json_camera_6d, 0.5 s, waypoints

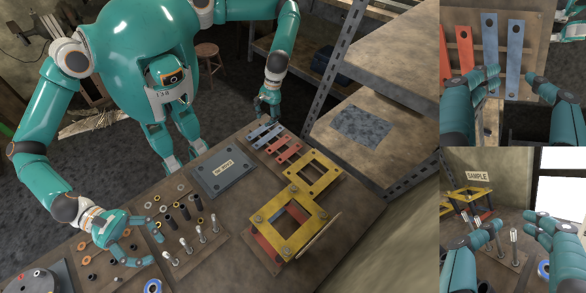R -158 239 502, 92 38 -10, -37 76 -54, 30, tips 0 -24 146, 12 23 147, -12 23 147. L 179 -112 856, -4 69 72, -62 -58 53, 36, tips 0 27 146, 12 -26 147, -12 -26 147. Base. Camera 705, -5 -60 -80
{"right": {"position": [-0.158, 0.239, 0.502], "rotation": [0.127, -0.531, -0.838, -0.373, 0.757, -0.536], "gripper": 0.030, "thumb": [0.000, -0.024, 0.146], "index": [0.012, 0.023, 0.147], "middle": [-0.012, 0.023, 0.147]}, "left": {"position": [0.179, -0.112, 0.856], "rotation": [-0.785, 0.425, -0.452, -0.619, -0.583, 0.526], "gripper": 0.036, "thumb": [0.000, 0.027, 0.146], "index": [0.012, -0.026, 0.147], "middle": [-0.012, -0.026, 0.147]}, "base": [0.000, 0.000, 0.000]}

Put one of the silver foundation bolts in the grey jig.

{"right": {"position": [-0.140, 0.270, 0.537], "rotation": [0.127, -0.531, -0.838, -0.373, 0.757, -0.536], "gripper": 0.020, "thumb": [0.000, -0.019, 0.145], "index": [0.012, 0.019, 0.146], "middle": [-0.012, 0.019, 0.147]}, "left": {"position": [0.179, -0.112, 0.856], "rotation": [-0.785, 0.424, -0.452, -0.619, -0.583, 0.526], "gripper": 0.036, "thumb": [0.000, 0.027, 0.145], "index": [0.012, -0.026, 0.147], "middle": [-0.012, -0.026, 0.147]}, "base": [0.000, 0.000, 0.000]}
